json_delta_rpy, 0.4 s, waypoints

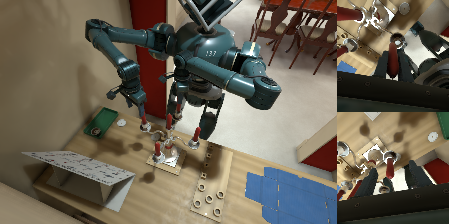R 426 -160 361, 0 0 -100, -31 -95 0, 66. L 283 -11 355, 5 0 -100, -88 -48 -5, 20. Base. Camera 840 176 961, -59 -26 -77, -41 91 1

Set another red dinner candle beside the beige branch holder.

{"right": {"position": {"x": 0.4, "y": 0.4, "z": 0.2}}, "left": {"position": {"x": 90.2, "y": 53.4, "z": 25.0}, "rotation": {"roll": -0.4, "pitch": 0.7, "yaw": 9.1}, "grip": 0.13}, "base": {"forward": 0.1, "left": -0.1, "turn_left": 0.0}}
